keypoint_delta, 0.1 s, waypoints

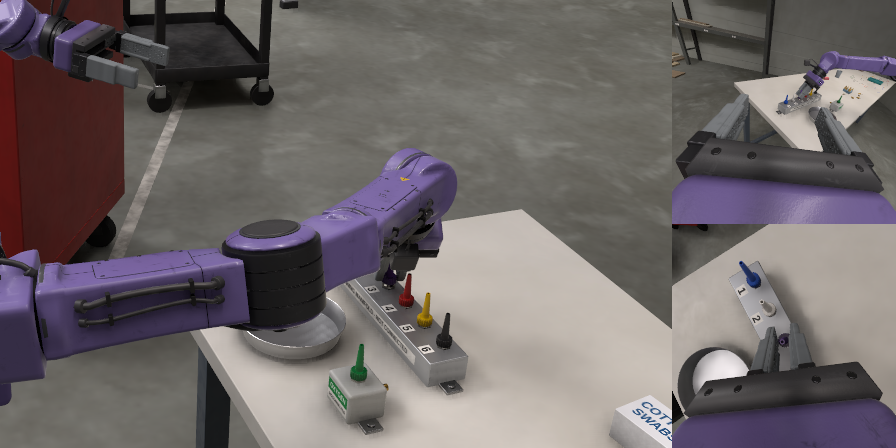R 134 755 1312, -5 85 52, 99 -1 11, 19. L -230 577 1537, 95 10 -29, -29 0 -96, 94. Camera 819, 4 47 88, 100 -8 0

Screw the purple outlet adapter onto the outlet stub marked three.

R461501509604498497561499466 L501501501501499500501500500
